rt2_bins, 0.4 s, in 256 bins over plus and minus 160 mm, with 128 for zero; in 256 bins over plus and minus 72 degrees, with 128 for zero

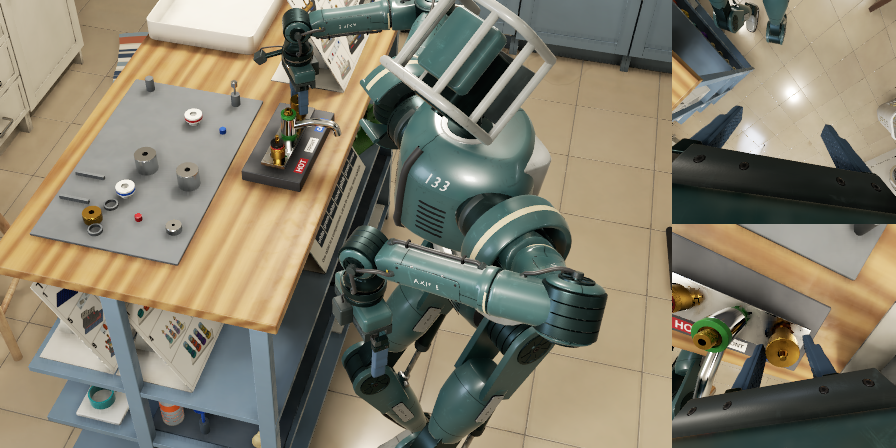R 119 -577 86, 0 0 -100, -8 -100 0, 51. L 343 237 257, 0 0 -100, 0 100 0, 110. Base. Camera 768 1090 1485, -29 -64 -71, -91 41 0

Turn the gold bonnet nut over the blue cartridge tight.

0 128 128 128 128 129 207 136 128 128 128 128 128 128 0 128 128 128
